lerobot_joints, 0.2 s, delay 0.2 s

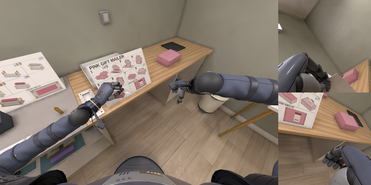R joints 99 63 -99 136 56 -76 78, 453 -207 973, 0 0 -100, 100 0 0, 62, tips 15 8 124, 21 86 125, 4 85 126, -13 86 121, -27 87 110. L joints 10 55 -33 136 -19 -18 67, 470 96 1005, 67 -52 -53, -42 33 -85, 0, tips 14 -42 123, 19 -52 125, 4 -53 125, -12 -46 120, -28 -50 109. Torso joints 664. Base. Head 0 49. Camera 129 0 1373, 66 0 -75, 0 -100 0
{"right_j1.pos": 98.8, "right_j2.pos": 63.2, "right_j3.pos": -99.0, "right_j4.pos": 135.8, "right_j5.pos": 56.0, "right_j6.pos": -76.4, "right_j7.pos": 77.5, "right_grip.pos": 65, "right_thumb_x.pos": 14.7, "right_thumb_y.pos": 8.4, "right_thumb_z.pos": 124.5, "right_index_x.pos": 20.9, "right_index_y.pos": 85.6, "right_index_z.pos": 125.4, "right_middle_x.pos": 4.0, "right_middle_y.pos": 85.4, "right_middle_z.pos": 125.8, "right_ring_x.pos": -12.6, "right_ring_y.pos": 86.2, "right_ring_z.pos": 121.2, "right_little_x.pos": -27.3, "right_little_y.pos": 87.2, "right_little_z.pos": 109.8, "left_j1.pos": 9.5, "left_j2.pos": 54.6, "left_j3.pos": -33.2, "left_j4.pos": 136.2, "left_j5.pos": -18.8, "left_j6.pos": -18.5, "left_j7.pos": 67.2, "left_grip.pos": 0, "left_thumb_x.pos": 14.1, "left_thumb_y.pos": -42.0, "left_thumb_z.pos": 122.9, "left_index_x.pos": 19.0, "left_index_y.pos": -51.6, "left_index_z.pos": 125.4, "left_middle_x.pos": 3.5, "left_middle_y.pos": -53.1, "left_middle_z.pos": 124.5, "left_ring_x.pos": -11.6, "left_ring_y.pos": -46.2, "left_ring_z.pos": 120.1, "left_little_x.pos": -27.9, "left_little_y.pos": -49.7, "left_little_z.pos": 109.2, "t1.pos": 664.1, "forward.pos": 0.0, "left.pos": 0.0, "turn_left.pos": 0.0, "pan.pos": -0.1, "tilt.pos": 48.6}

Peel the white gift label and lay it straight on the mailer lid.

{"right_j1.pos": 98.8, "right_j2.pos": 63.2, "right_j3.pos": -98.9, "right_j4.pos": 135.9, "right_j5.pos": 56.0, "right_j6.pos": -76.5, "right_j7.pos": 77.6, "right_grip.pos": 65, "right_thumb_x.pos": 14.9, "right_thumb_y.pos": 9.2, "right_thumb_z.pos": 124.6, "right_index_x.pos": 21.0, "right_index_y.pos": 85.9, "right_index_z.pos": 125.2, "right_middle_x.pos": 4.0, "right_middle_y.pos": 85.2, "right_middle_z.pos": 125.8, "right_ring_x.pos": -12.6, "right_ring_y.pos": 86.1, "right_ring_z.pos": 121.2, "right_little_x.pos": -27.4, "right_little_y.pos": 89.7, "right_little_z.pos": 108.9, "left_j1.pos": 9.4, "left_j2.pos": 54.6, "left_j3.pos": -33.1, "left_j4.pos": 136.2, "left_j5.pos": -18.8, "left_j6.pos": -18.4, "left_j7.pos": 67.3, "left_grip.pos": 0, "left_thumb_x.pos": 18.1, "left_thumb_y.pos": -55.0, "left_thumb_z.pos": 117.9, "left_index_x.pos": 19.4, "left_index_y.pos": -38.7, "left_index_z.pos": 119.8, "left_middle_x.pos": 4.1, "left_middle_y.pos": -48.1, "left_middle_z.pos": 122.0, "left_ring_x.pos": -12.1, "left_ring_y.pos": -45.7, "left_ring_z.pos": 119.9, "left_little_x.pos": -27.6, "left_little_y.pos": -50.3, "left_little_z.pos": 109.1, "t1.pos": 664.1, "forward.pos": 0.1, "left.pos": 0.0, "turn_left.pos": -14.7, "pan.pos": -0.1, "tilt.pos": 48.6}
